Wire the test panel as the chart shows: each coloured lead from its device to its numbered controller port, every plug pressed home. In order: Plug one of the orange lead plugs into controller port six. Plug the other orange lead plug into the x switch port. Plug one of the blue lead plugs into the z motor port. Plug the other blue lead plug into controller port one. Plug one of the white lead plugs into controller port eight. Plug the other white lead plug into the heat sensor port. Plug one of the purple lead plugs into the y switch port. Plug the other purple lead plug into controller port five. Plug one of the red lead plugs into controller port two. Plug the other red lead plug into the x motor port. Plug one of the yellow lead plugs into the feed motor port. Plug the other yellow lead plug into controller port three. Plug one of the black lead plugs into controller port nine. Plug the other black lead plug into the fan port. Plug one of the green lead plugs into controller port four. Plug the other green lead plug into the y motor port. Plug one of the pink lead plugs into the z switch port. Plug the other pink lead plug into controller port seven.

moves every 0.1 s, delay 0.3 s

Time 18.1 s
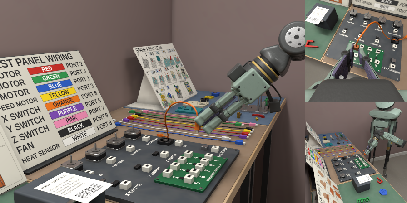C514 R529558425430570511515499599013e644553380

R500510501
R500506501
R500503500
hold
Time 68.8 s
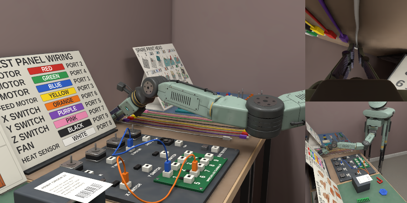C514 R464586551438555556453531417010e573562460

R499492499497500496500
R499481499494500493500
R502467497492500492500
R506458491492498492500
R513452481495495492500e502462496
R519450472499491491500e507462484
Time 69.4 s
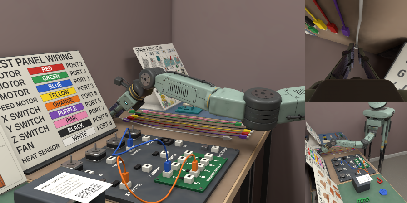C514 R464580550442563553455529416010e571557463

R522450466502485489500e510464481
R524451464505480487500e512466480
R527459461508475486500e515471476
R528467458511472486500e519475471
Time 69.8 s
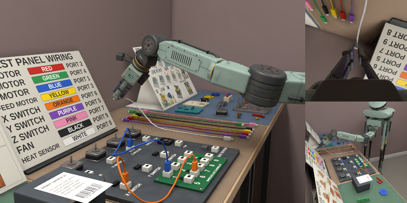C514 R470559541446572543468530410010e572541462

R528480458512471487500
R528488457513470488500
R527495459514470489500
R526499460514469490500e523496469
